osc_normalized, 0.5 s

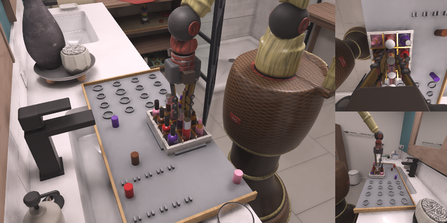R 496 39 118, 0 0 -100, 99 -15 0, 23. Base. Camera 874 585 648, -40 -67 -63, -86 52 0

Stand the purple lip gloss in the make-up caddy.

[-0.001, 0.003, -0.015, -0.001, 0.005, 0.000, 0.47, 0.000, 0.000, 0.000]
